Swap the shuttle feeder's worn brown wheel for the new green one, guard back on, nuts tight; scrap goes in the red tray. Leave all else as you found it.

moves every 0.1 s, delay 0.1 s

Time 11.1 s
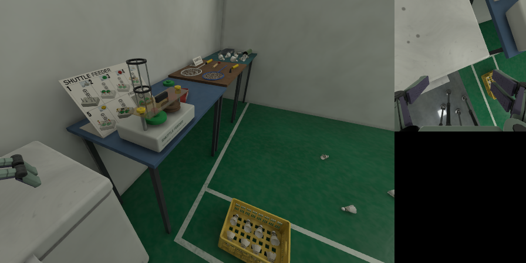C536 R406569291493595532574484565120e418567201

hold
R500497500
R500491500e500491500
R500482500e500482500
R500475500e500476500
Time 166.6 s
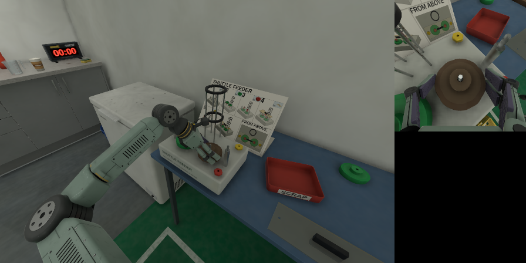C536 R514609369562577516526500403098e422596295

R500495500
R500490500
R500482500
R500476500
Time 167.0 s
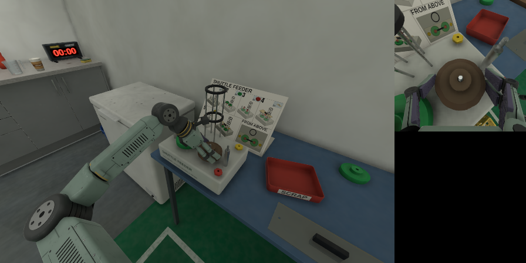C536 R514607369562577516526500403098e422595295

R500473500
R500473500
R500479500
R500486500
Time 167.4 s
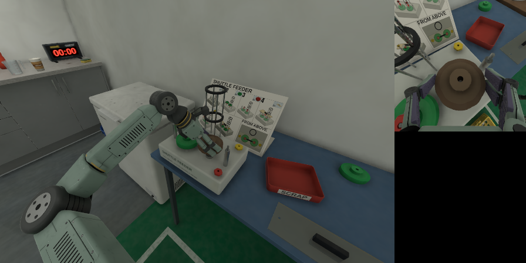C536 R514597369562577516526500403098e422589297

R500493500
hold
R500499500
hold
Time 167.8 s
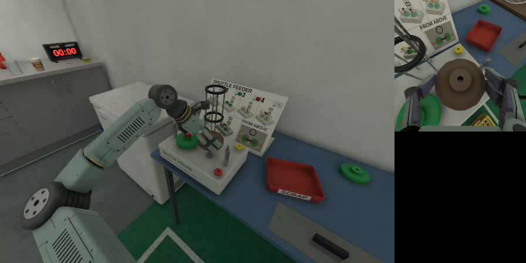C536 R514593369562577516526500403098e422586298

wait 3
R504493501
R510485503501498500500
R520476504501497501500
R529473504501495502500
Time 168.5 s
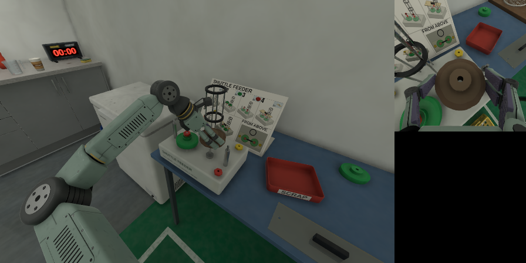C536 R517589370562577518528500404098e423584299

R537480501502494502500
R544491498503494501500
R550505494503494501500
R553514491502493501500
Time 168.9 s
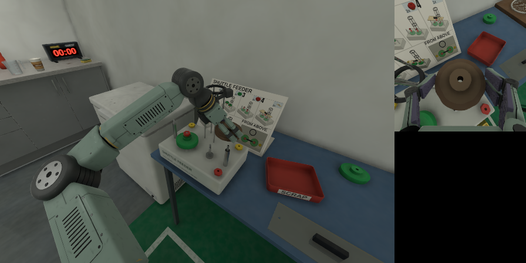C536 R533583370558578525535504406098e429574306

R555518490502493501500
R554518490503493501500e527488522
R555518489503493501500
R554519489503493500500
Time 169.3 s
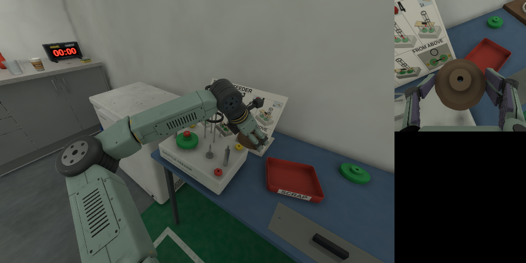C536 R555590366553578533544508411098e439567315

R552519489502493500500
R552521487501492499500
R550524484499491498500
R547527482497490497500
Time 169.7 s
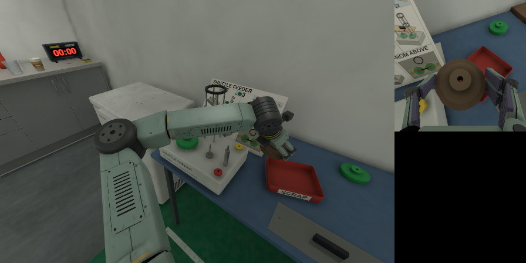C536 R577598361549577540554509416098e455562324

R543528482496489496500
R540528483496490495500
R531522486497492496500
R520515490498495498500
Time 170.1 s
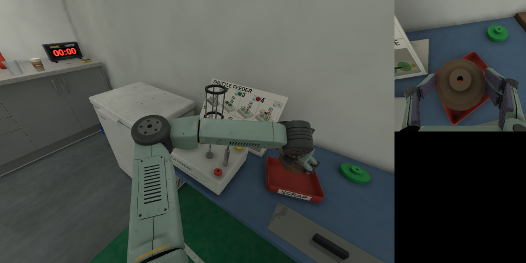C536 R594609354547577543566502425098e473564332

R509507495499497499500
hold
R500500500
hold
hold
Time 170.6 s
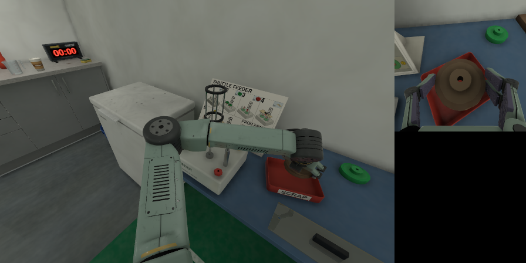C536 R598612353547577544569500427098e479566333

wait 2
R499505503500499500500
R498511506500497500500
R497521509500495500500
R497528510500494500500
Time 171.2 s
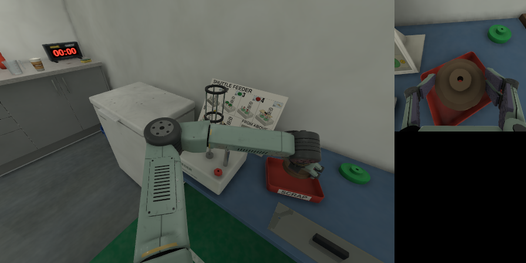C536 R597615354546577545571500429098e479567334

R498532509500496500500
R498534505500497500500
R499528502
R500521500
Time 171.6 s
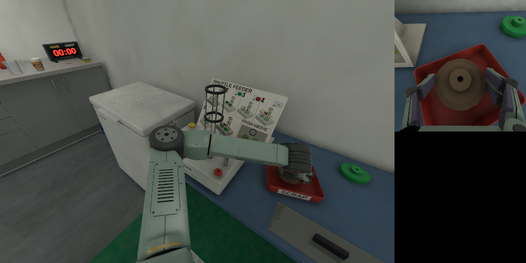C536 R597628357543577548575500433098e480573334

R500512499
R500507499
R500502500
hold
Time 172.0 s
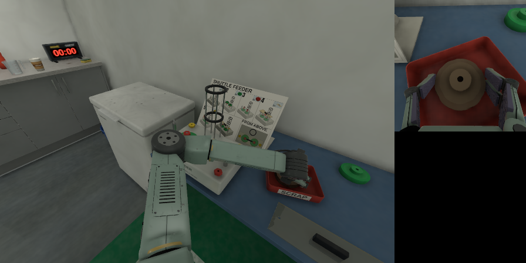C536 R597633357543577548575500433098e481577335

hold
R500500500500500500514
R500500500500500500510
hold
hold
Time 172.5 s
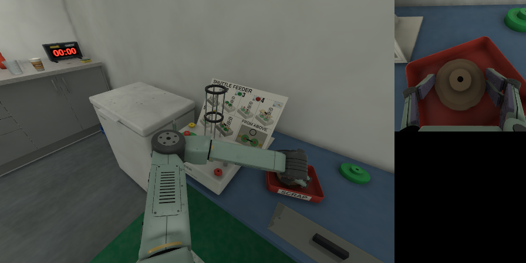C536 R597633357543577548575500433104e481577335

R499497499
R498491498
R501483498
R507477498500501500500
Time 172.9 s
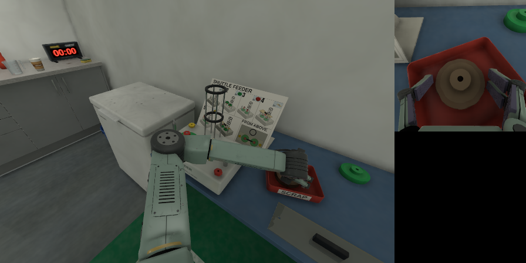C536 R596632357543577548575500433108e480577335

R519478499500503500504
R533484500500504501500
R545490502499505501500
R552495503499506500500
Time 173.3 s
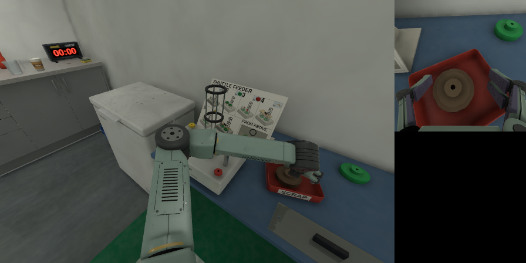C536 R604624357544577546572500431112e487573335

R554497504500507500500
R554497503501507500500
R554497503500507499500
R554497504500506499500
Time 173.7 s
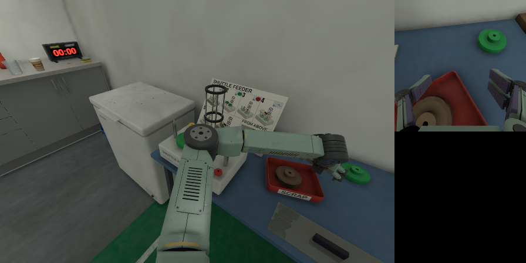C536 R626622358547578541566500424112e506573335

R554497504501506499500
R556497503501507499500
R555497503501507499500
R552498504501506499500
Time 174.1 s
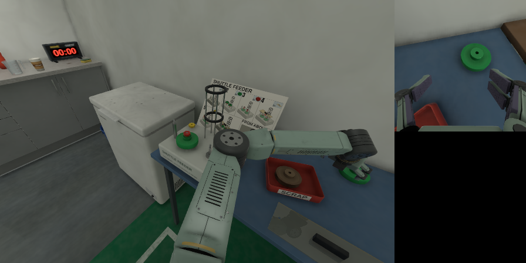C536 R648620359551578537558500419112e526575331

R542498504501505499500
R530499503501504499500
R518499502
hold
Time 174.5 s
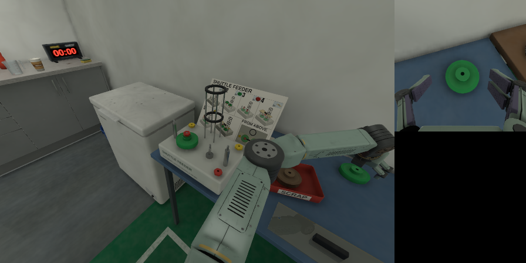C536 R666619361554577533552500415112e544576322

hold
hold
R500500501
hold
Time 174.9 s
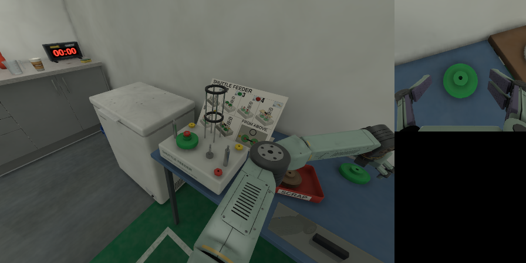C536 R668619361555577533552500414112e546577321

hold
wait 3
R502505501
R504511502
R507521503
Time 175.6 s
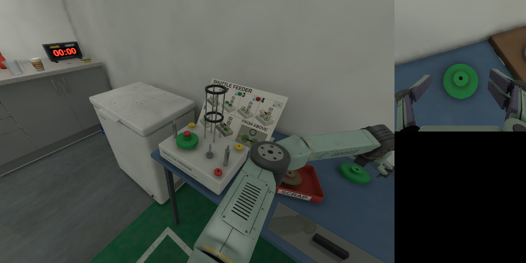C536 R668620361555577533552500414112e546577321

R508526504
R506527503
R504523502
R502516501
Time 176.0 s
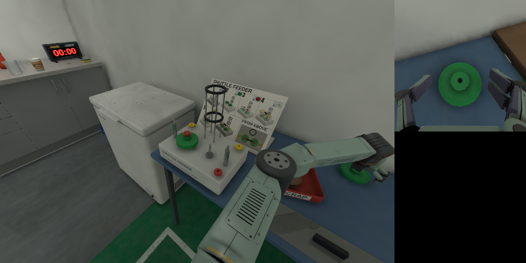C536 R671629362555577533552500414112e550582318

R501509500
R500504500
hold
R500500500
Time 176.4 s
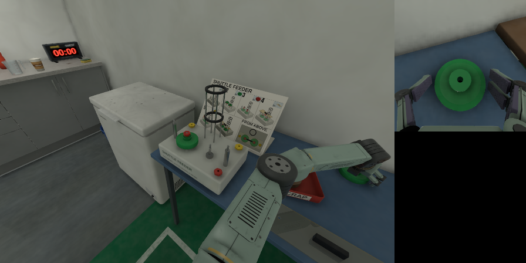C536 R671634363555577533552500414112e551584317

R500500500500500500473
hold
hold
hold
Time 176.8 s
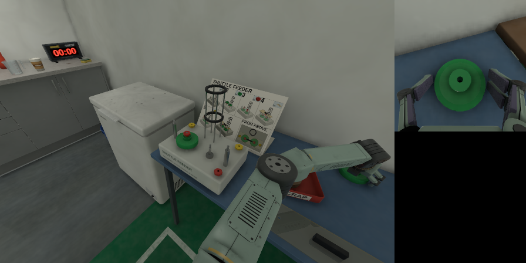C536 R672634362555577533552500414106e551584317

hold
R500500500
hold
hold
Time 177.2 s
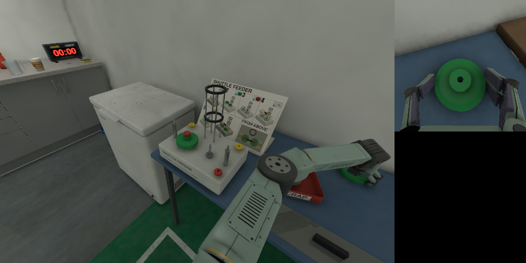C536 R671634363555577533552500414099e551584317

R500498500
R500494500
R500487500
R500481500
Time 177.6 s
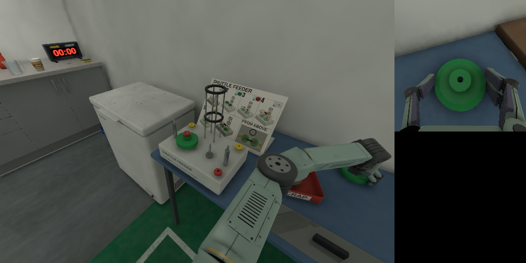C536 R671633362555577533552500414099e551584317

R500481500
R500485500
R500490500
hold
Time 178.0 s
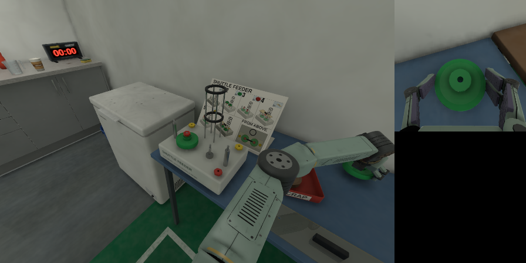C536 R671626362555577533552500414099e551581317

hold
R500500500
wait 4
R492496501
R483491501
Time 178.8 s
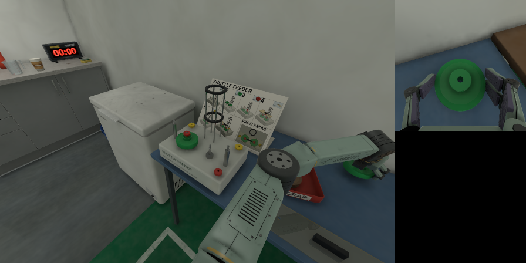C536 R671625363555577533552500414099e551580317

R469483503499501499500
R459477504498502499500
R451473506498502500500
R449472505498502500500
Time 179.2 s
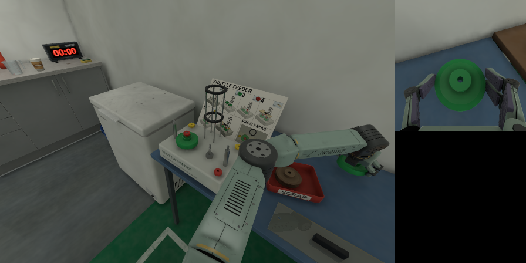C536 R660620363556576532551499414099e537577326

R448473504498502500500
R446475504498502500500
R445479504498502500500
R443482504498502500500
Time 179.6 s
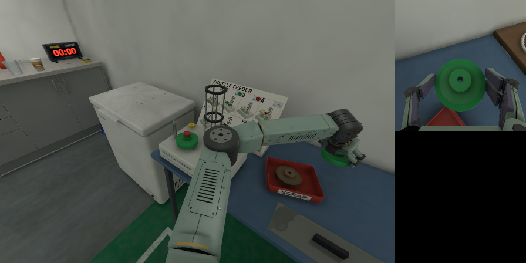C536 R639609365557576529548497413099e515572334

R442484503499502500500
R442486503499503501500
R441486503499503501500
R443486503499503500500
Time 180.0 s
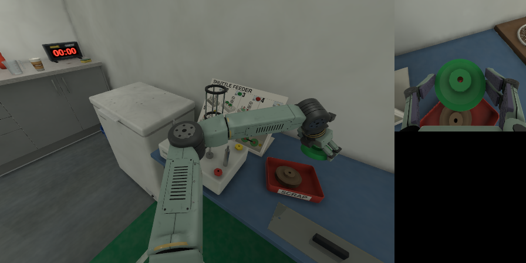C536 R615602367558577527546496411099e491570335

R441487503
R442487503499502500500
R442486503499503501500
R443486504499503501500
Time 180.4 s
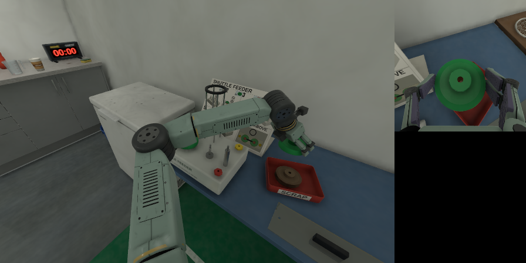C536 R592597368559577525543495410099e470571332

R442486504500503500500
R442487503500503500500
R442487503499503500500
R442486503
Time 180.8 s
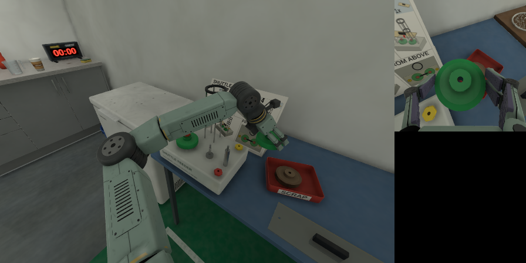C536 R568592369560577522539495408099e451573324

R442486503499502500500
R441487503500503500500
R441487503500503500500
R441489503500503500500
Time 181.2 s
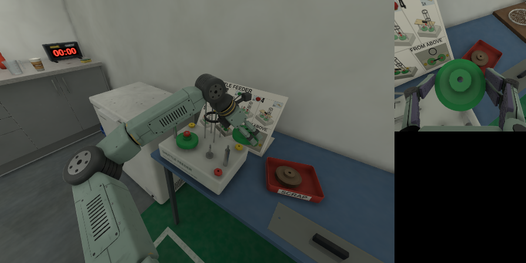C536 R545586370561577520536495407099e437576314

R447498500501504501500e478515478
R452509498502505501500
R461520496503506501500
R471525496503506501500
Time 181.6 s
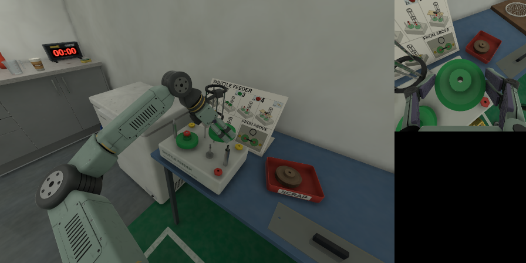C536 R522585370562577518531497405099e427581304

R484523497
R493515499
R499507499
hold
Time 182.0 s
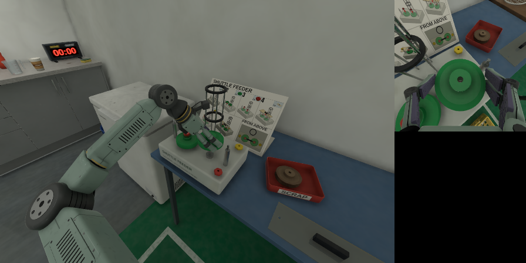C536 R514594369562576517526499404099e423589299

R500500500
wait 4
R500500500
R500501500
R500502500
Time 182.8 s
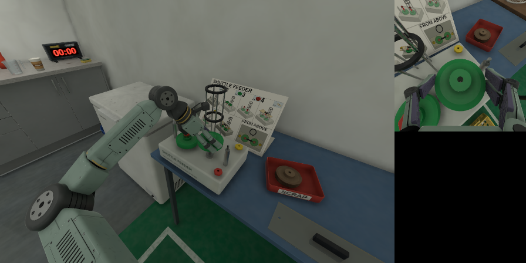C536 R514594369562577517526499404099e423589299

R500504500
R499505500
R499505499
R500505499
